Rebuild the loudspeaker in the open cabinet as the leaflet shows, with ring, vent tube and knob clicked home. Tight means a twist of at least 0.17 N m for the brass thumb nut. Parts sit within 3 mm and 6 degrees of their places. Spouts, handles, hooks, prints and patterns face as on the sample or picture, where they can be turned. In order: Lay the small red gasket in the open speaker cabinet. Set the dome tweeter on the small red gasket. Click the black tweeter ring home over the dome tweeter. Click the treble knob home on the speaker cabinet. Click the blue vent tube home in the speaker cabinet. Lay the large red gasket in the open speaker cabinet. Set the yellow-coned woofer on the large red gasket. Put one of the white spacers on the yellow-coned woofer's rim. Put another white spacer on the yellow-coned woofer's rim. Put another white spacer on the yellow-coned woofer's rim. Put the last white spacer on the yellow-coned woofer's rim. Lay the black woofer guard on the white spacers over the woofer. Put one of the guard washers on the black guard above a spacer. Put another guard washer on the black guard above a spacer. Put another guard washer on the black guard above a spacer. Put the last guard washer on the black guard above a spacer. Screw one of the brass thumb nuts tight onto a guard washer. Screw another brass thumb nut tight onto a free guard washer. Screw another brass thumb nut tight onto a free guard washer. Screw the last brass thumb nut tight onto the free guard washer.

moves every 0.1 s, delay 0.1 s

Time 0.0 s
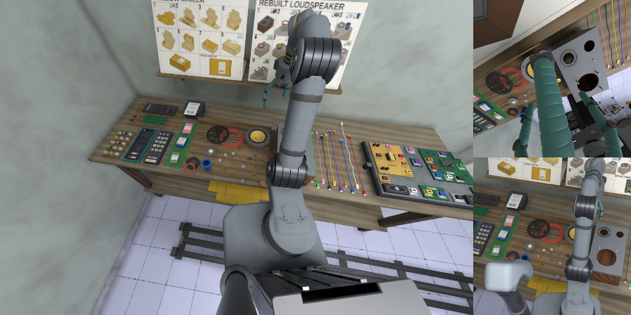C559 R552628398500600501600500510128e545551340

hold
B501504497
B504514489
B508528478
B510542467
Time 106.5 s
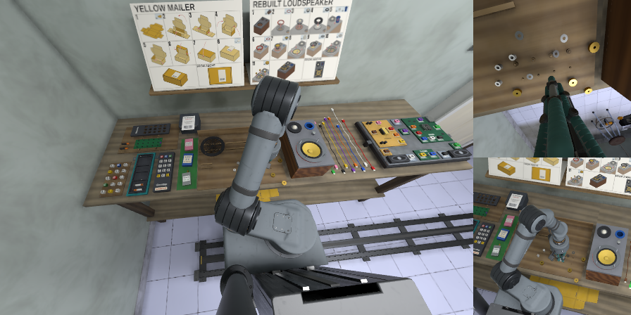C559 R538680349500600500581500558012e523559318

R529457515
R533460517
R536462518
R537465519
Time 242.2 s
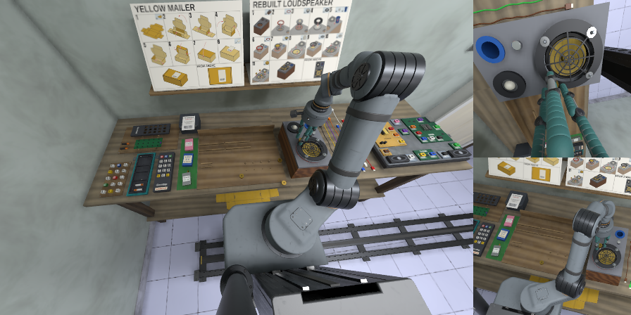C559 R583659372500600500576500435035e577551325

R500500500500448501500
R500500500500448500500
R500500500500448500500
R500500500500448500500
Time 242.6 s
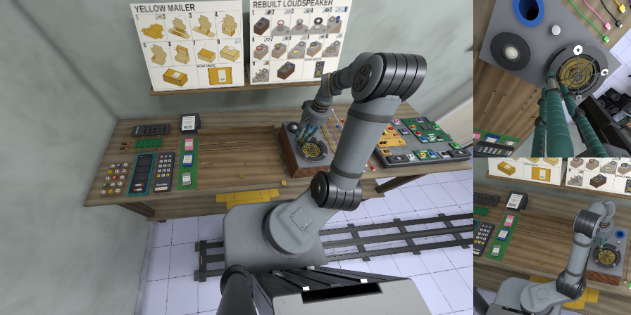C559 R583659372500600500600500507035e577552324

R500500500500448501500
R500500500500448501500
R500500500500448500500
R500500500500448500500
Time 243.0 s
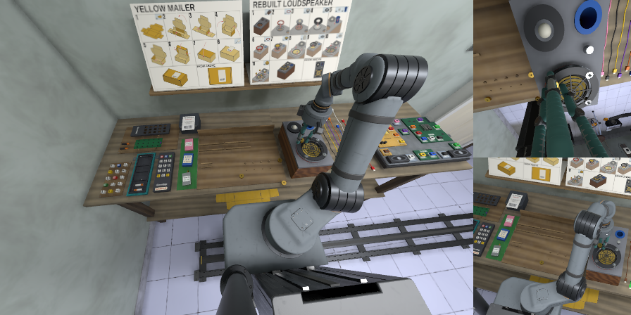C559 R583659372500600500566500575035e578552324

R500500500499448500500
R500500500499448500500
R500500500500448500500e503503497
R500500500500449501500
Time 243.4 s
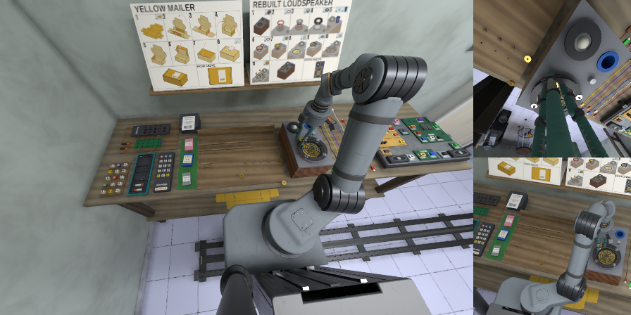C559 R583659372500600500494500600035e579553323

R501500499500455501481
R500501500500492500500
R499500501500533499500
R500500500500553499500
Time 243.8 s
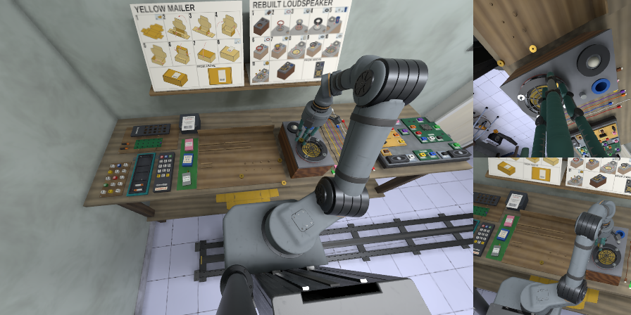C559 R583659372500600499481501598025e579553323

R499500501501557500500
R500500501501557500500
R500500501500555500500
R500500501500556500500
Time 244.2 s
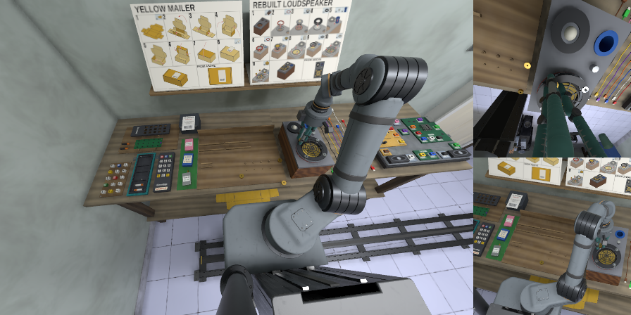C559 R583659372500600500560500580023e578552324

R500500501500557500490
R500500501500557500500e500501500
R500500501500555499500
R500500501500555499500
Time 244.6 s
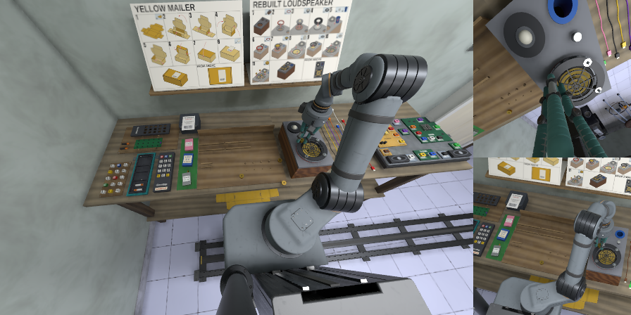C559 R583659372500600500600500508023e578552325

R500500501500556499500
R500500500500556499500
R500500500500554499500
R500500500500543499500
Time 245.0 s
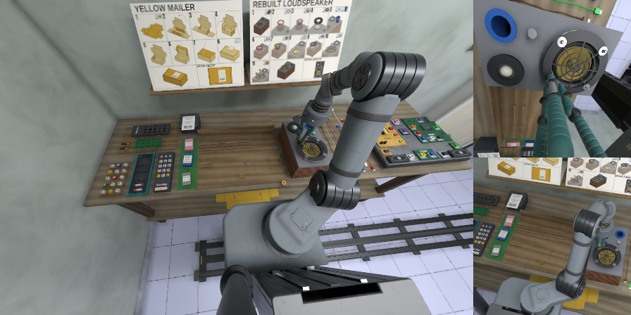C559 R583659372500600500574500432022e577551325

R499500500500530499500
R499500500500523499500
R499500500500522500500
R499500500500522500500
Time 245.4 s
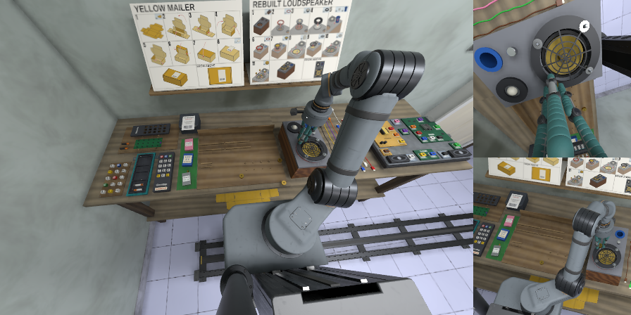C559 R583659372500600500546500411022e576551325

R499500500500522500500
R499499500500522500500e502500499
R499499500500523500500
R499499500500522500500
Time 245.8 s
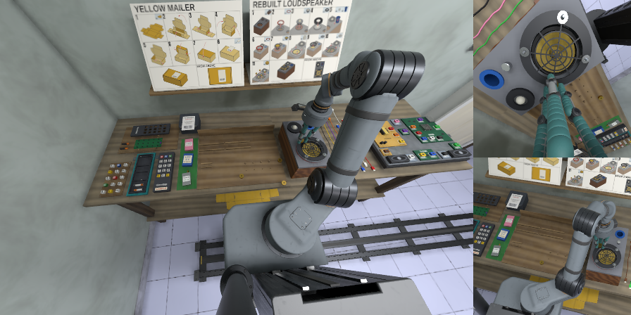C559 R583660372500600500509500400022e576551325

R499499500500522500500
R499499500500522500500
R499499500500522499500
R499499500500516500500
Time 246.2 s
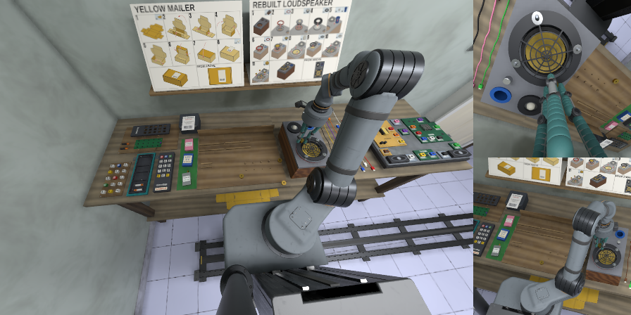C559 R583660372500600500477500403022e576551326

R499499500500511500500
R499499500500508500500
R499499500500508500500
R500500500500500500500
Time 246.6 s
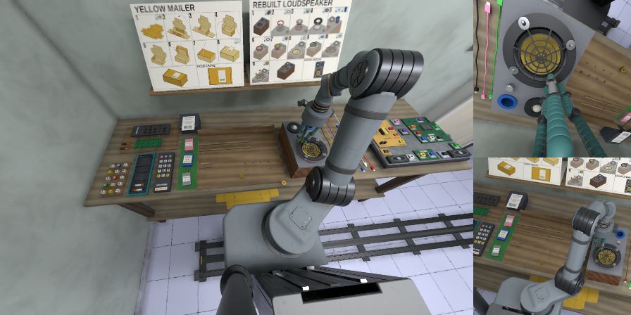C559 R583660372500600500464500407022e575550326

hold
hold
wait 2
R500500500500500500500
R500500500500504500500
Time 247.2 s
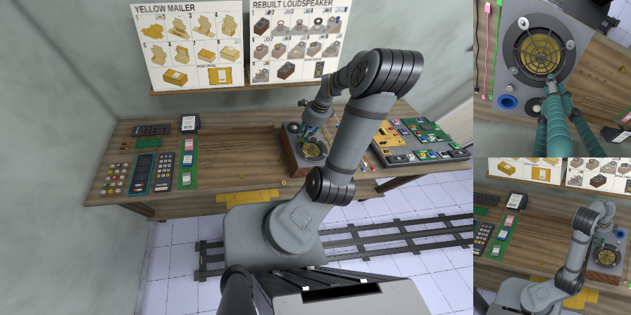C559 R583659372500600500466500406022e576550326

R500500500500509500500
R500500500500512500500
R500500500500512500500
R499500500500508500500
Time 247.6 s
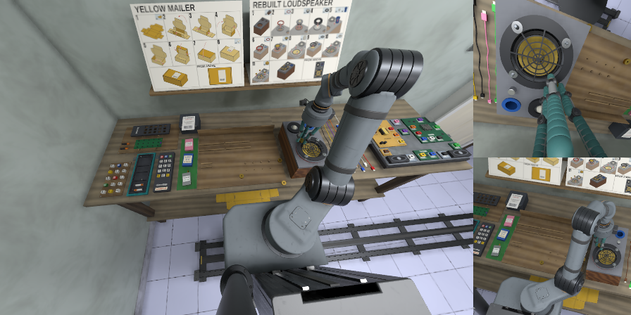C559 R583659372500600500453500412022e575550326

hold
hold
R500500500500501500510
hold
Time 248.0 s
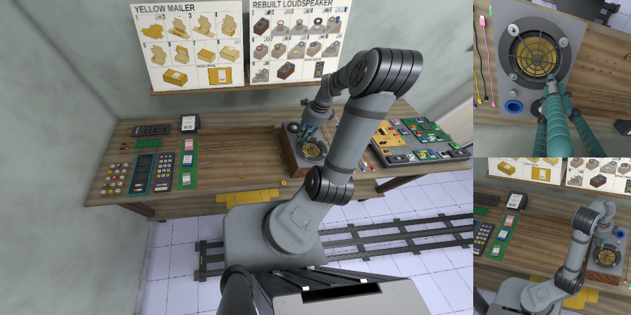C559 R583660372500600500451500413022e575550326

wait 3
R500500500
hold
hold
R500493500500499500500
